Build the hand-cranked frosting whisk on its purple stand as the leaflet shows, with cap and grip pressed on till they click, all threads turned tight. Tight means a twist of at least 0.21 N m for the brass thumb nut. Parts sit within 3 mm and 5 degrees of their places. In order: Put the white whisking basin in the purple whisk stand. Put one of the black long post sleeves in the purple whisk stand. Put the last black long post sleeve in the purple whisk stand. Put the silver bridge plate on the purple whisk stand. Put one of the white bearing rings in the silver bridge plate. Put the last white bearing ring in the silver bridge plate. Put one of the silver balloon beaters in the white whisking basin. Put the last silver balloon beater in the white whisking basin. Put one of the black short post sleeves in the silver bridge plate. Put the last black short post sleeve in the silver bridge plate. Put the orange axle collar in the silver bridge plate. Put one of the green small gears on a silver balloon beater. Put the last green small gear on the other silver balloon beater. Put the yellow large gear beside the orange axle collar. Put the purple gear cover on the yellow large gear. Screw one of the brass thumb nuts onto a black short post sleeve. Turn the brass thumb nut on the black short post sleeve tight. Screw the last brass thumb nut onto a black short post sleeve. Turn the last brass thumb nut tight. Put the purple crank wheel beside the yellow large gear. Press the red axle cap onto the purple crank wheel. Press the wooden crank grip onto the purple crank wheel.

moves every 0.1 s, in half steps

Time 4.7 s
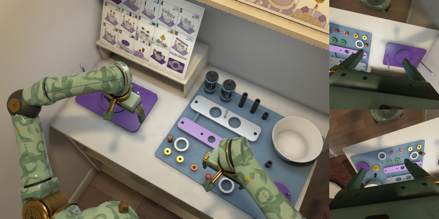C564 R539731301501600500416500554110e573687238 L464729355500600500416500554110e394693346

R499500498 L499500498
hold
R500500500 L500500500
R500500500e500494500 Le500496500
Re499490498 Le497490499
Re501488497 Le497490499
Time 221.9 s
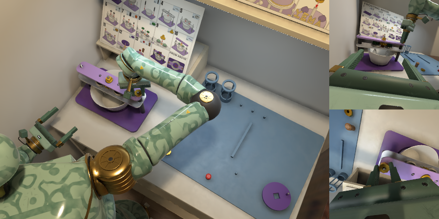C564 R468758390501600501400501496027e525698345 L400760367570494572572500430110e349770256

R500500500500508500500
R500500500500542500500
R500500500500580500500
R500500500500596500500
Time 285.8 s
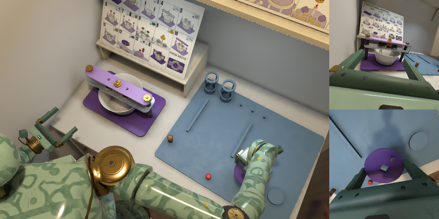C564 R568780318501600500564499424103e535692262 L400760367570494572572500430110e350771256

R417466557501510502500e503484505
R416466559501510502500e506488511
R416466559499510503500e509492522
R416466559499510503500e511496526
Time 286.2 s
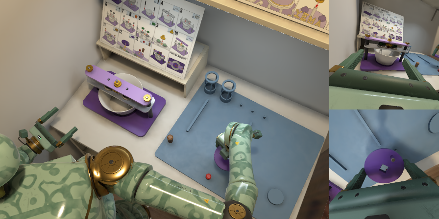C564 R549772330501600500558499419103e536689265 L400760367570494572572500430110e350770256

R416468559501510502500e513498529
R418466558500510500500e516502539
R418466558500510500500
R418466558501510502500
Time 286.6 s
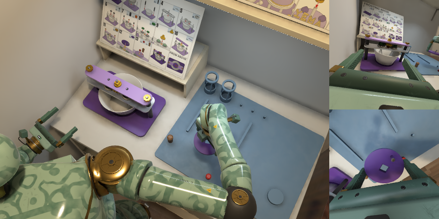C564 R531765344501600500551500414103e539689273 L400760367570494572572500430110e350771256

R417468557501510502500
R417468557501510502500
R418466558501510502500e512516579
R418466558500510500500
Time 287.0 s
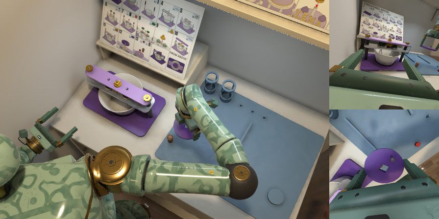C564 R513758356501600501544500410103e542691289 L400760367570494572572500430110e350771256

R418466558500510500500
R418466558499510503500
R418468558499510503500
R418472558500510500500
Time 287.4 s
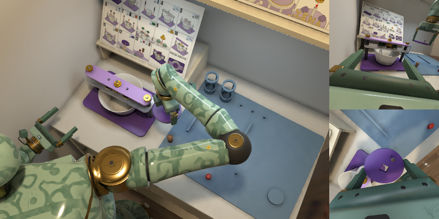C564 R495751370500600500537500407103e541692311 L400760367570494572572500430110e350771256

R416476559502510499500
R414480560503510501500
R414484560501510502500
R415488558501510502500e449492594
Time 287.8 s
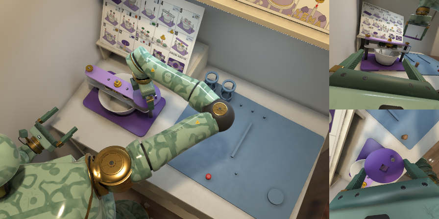C564 R476747383500600500529500404103e533693334 L400760367570494572572500430110e350771256

R415492558500510500500e442492589
R414494560502510499500e432496587
R414500560503510501500
R421506557501508502500
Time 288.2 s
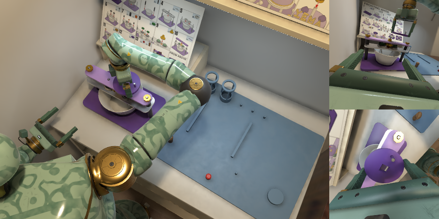C564 R457746396501600500521500402103e518692354 L400760367570494572572500430110e350771256

R433514548501508502500
R452518534503506501500
R473518521
R489510510
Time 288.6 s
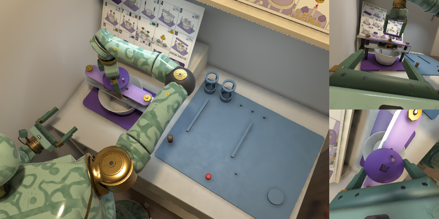C564 R447750403501600501518501402103e508694362 L400760367570494572572500430110e350771256

hold
R502498499500502500500
hold
R499498498500500500500
hold
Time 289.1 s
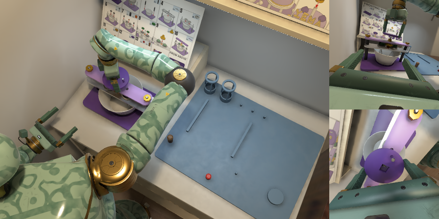C564 R447750403500600501517501402103e507694362 L400760367570494572572500430110e350771256

hold
hold
R501498497
hold
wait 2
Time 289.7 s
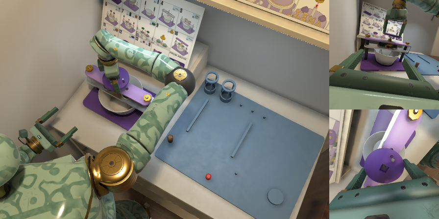C564 R447750403500600501517501402103e507694362 L400760367570494572572500430110e350771256

R499506498
R501514497
R502516499
R500516500
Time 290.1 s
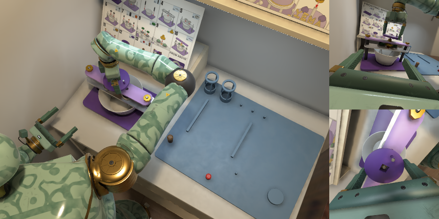C564 R448753403500600501517501402103e508695362 L400760367570494572572500430110e350771256

R500518500
R499518498
R499516498
R500514500
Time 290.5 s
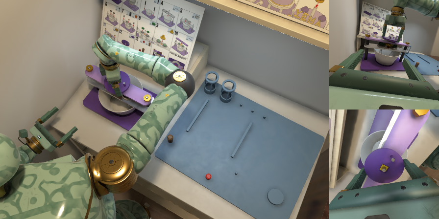C564 R447757403500600501517501402103e507697362 L400760367570494572572500430110e350771256

R500508500
hold
hold
R500500500499500498510
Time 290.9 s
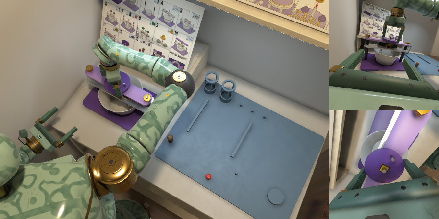C564 R447758403501600501517501402104e507698362 L400760367570494572572500430110e350771256

hold
hold
hold
R501488497
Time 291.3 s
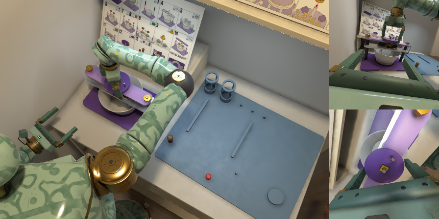C564 R447758403501600500517500402110e507698363 L400760367570494572572500430110e350771256

R501466497
R512448492
R532438479
R554448465
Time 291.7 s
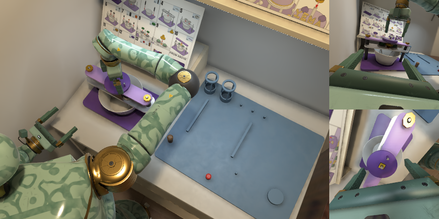C564 R452747400501600501517501402110e510693360 L399760367570494571572500430110e350771256

R574470451
R582492442498500501460
R585506438498500501460
R582514437500500500460
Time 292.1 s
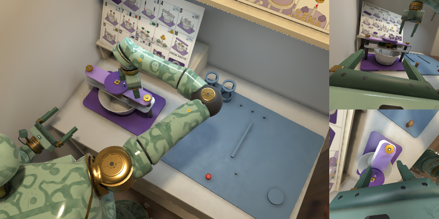C564 R470745387500600501517501402069e526692346 L400760367570494571572500430110e350771256

R581518435500500500468
R580522434
R578528433497500499500
R571534434
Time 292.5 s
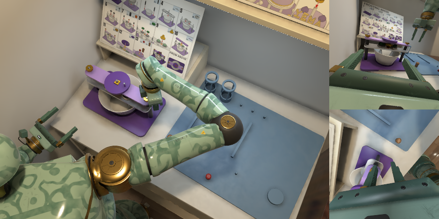C564 R487751373500600501517501402038e538693324 L400760367570494571572500430110e350771256

R570538435
R568542436e520498404
R565546435e512500406
R563548434e506496407
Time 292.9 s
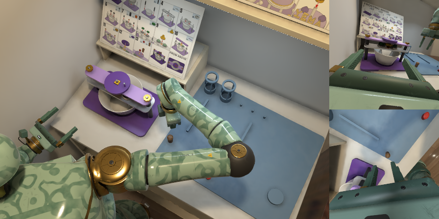C564 R502761359500600500518500402038e542692303 L400760367570494571572500430110e350771256

R562548432e499494411
R560546433
R559546431
R558548429
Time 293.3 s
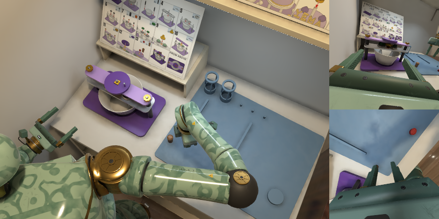C564 R515772343500600500518500402038e541690284 L400760367570494571572500430110e350771256

R555548429e484492425
R553548425e480496431
R553548425e479496437
R551544429e481488454
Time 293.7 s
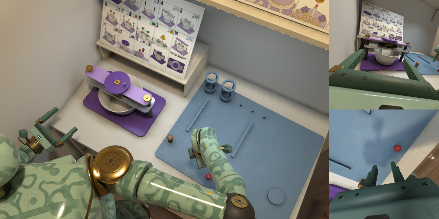C564 R526782329500600500518500402038e537689268 L400760367570494571572500430110e350771256

R546540436e488478477
R537532449e495470496
R526522464e500472504
R515512481e502482508
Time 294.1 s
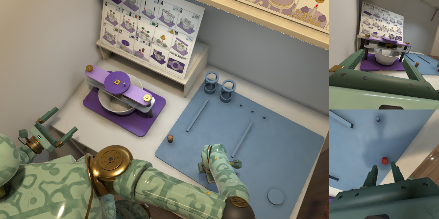C564 R534789317500600500518500402038e536683266 L400760367570494571572500430110e350771256

R505504493e502494508
Re501498502
hold
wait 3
R501500502
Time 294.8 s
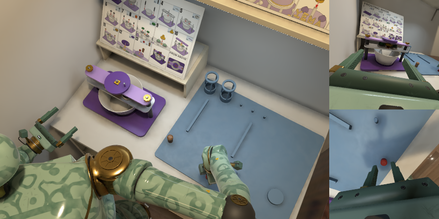C564 R535790317500600500518500402038e536682267 L400760367570494572572500430110e350770256

hold
hold
hold
R500518500
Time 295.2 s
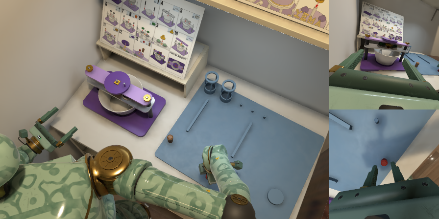C564 R535790317500600500518500402038e536682267 L400760367570494572572500430110e350770256

R500536500
R500538500
R500530500
R500516500
